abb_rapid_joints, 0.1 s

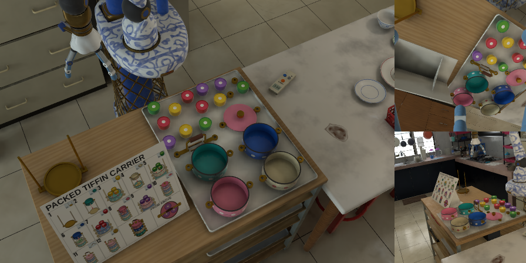R joints 69 9 35 83 -5 89 -124, 376 -257 429, 0 0 -100, 0 100 0, 142, tips 0 -82 147, 71 41 147, -71 41 147. Torso joints 581. Base. Camera 1328 -359 1419, -49 24 -84, 44 90 -1
MoveAbsJ [69.2,9.2,35.1,83.2,-5.3,89.3,-124.3], vmax, fine, tool0;
g_MoveTo 142.1;
Set_thumb [0.0,-81.8,146.7];
Set_index [70.7,40.8,146.7];
Set_middle [-70.7,40.8,146.7];
Set_torso [581.0];
Set_base [0.0,0.0,0.0];

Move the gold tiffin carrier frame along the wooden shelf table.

MoveAbsJ [69.5,9.0,35.0,83.3,-5.0,89.2,-124.7], vmax, fine, tool0;
Set_base [9.6,-2.7,1.4];
